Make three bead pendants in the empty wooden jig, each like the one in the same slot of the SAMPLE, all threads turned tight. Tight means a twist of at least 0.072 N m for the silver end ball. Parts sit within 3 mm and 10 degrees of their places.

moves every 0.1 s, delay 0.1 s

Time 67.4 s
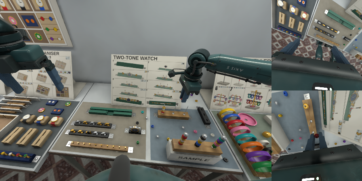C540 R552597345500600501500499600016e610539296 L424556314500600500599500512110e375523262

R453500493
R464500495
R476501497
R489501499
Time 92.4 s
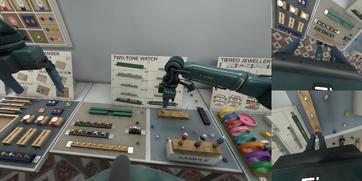C540 R535603343500600501472501404014e600550304 L424556314500600500599500512110e375524262

hold
R500500500500499500510
hold
hold
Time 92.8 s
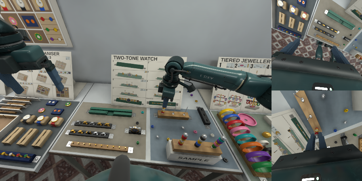C540 R535602343500600501471500404020e600550304 L424556314500600500599500512110e375524262

hold
R500500500501497500500
R500500500500478500500
R500500500500458500500
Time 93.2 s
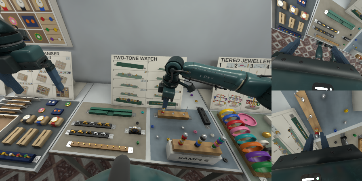C540 R535602343500600501477501403024e601550304 L424556314500600500599500512110e375524262

R500500500500450500500
R500500500500448500500
R500500500500448500500e501495500
R500500500500448500500
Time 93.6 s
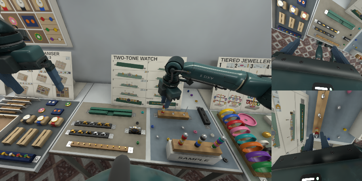C540 R535603343499600501550501413024e601549304 L424556314500600500599500512110e375524262

R500499500500448500500
R500500500500447500500
R500500500500447500500
R500500500500448500500
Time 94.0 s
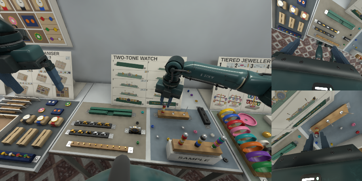C540 R535602343499600501597501474024e601548304 L424556314500600500599500512110e375523262

R500500500500448500500
R500500500500447500500
R500500500500447500500e499496501
R500500500500448500500
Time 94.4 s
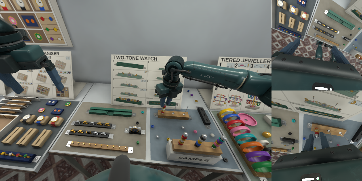C540 R535602343500600501586500551024e601548304 L424556314500600500599500512110e375524262

R500500500500448500500
R500500500500448500500
R500500500500448500500
R500500500500448500500
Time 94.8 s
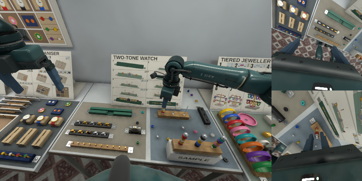C540 R535602343500600501525499597024e601547304 L424556314500600500599500512110e375523262

R500500500500447500500
R500500500500447500500e500497500
R500500500500448500500
R500500500500448500500
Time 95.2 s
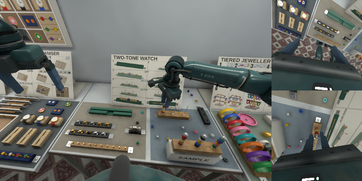C540 R535602343499600501448499586024e601547304 L424556314500600500599500512110e375523262

R500501500500448500500
R500500500500448500500
R500500500500447500500
R500500500500447500500e499497501
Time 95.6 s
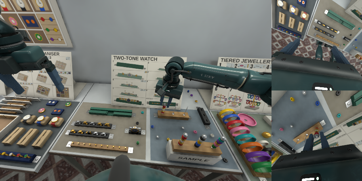C540 R535603343499600501403499524024e601547304 L424557314500600500599500512110e375524262

R500500500500448499500
R500499500500448499500
R500499500500447500500
R500500500500451500500
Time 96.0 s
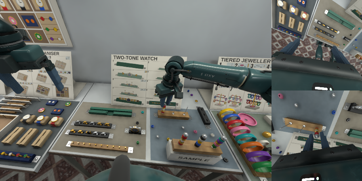C540 R535602343500600501415500448024e601546304 L424556314500600500599500512110e375523262

R500501500500470500500
R500500500500489500500
R500500500
R500500500500501500477
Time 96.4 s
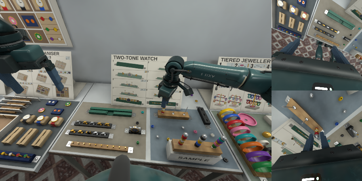C540 R535602343499600501440501420024e601546304 L424556314500600500599500512110e375523262

hold
R500500500500500500500
hold
R500500500500504500500
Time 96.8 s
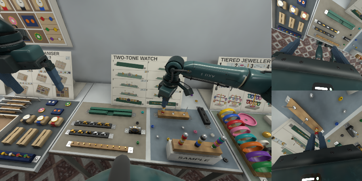C540 R535602343499600501440501420014e601546304 L424556314500600500599500512110e375523262

R500500500500522500500
R500500500500541500500e500498500
R500500500500550500500
R500500500500552500500
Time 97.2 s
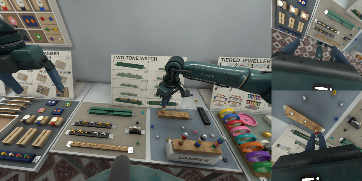C540 R535602343499600501412500452014e601546304 L424556314500600500599500512110e375523262

R500500500500553500500
R500500500500552500500
R500500500500552500500
R500500500500552500500e502498499
